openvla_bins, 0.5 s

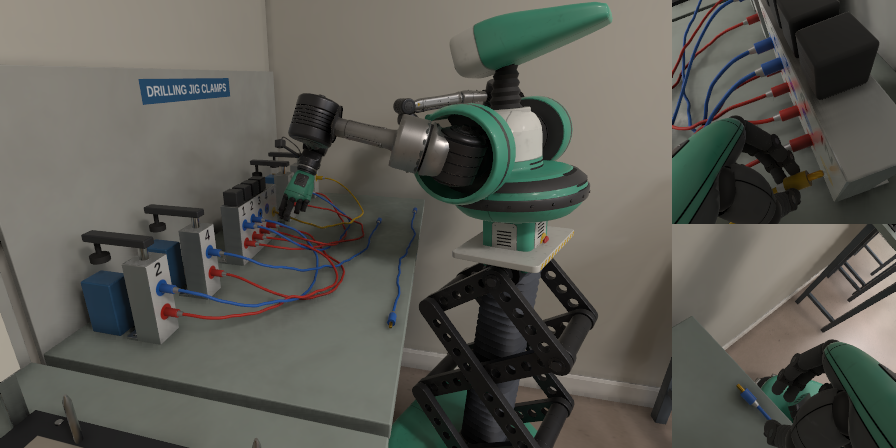R 269 -185 1351, -26 88 39, 97 23 10, 25, tips 15 27 124, 23 66 125, 6 67 125, -10 40 66, -21 39 59. L -147 -30 1170, -28 77 57, 19 -53 82, 9, tips 15 -35 124, 25 -59 126, 7 -58 125, -10 -42 56, -22 -42 51. Base. Camera 1310, 0 -94 -35

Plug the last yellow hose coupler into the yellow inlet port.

128 128 128 128 128 128 66 128 128 128 128 128 128 128 128 128 128 128 128 128 128 128 123 128 129 128 129 128 0 128 128 128 128 128 128 128 128 128 128 128 128 128 128 128 128 128 128
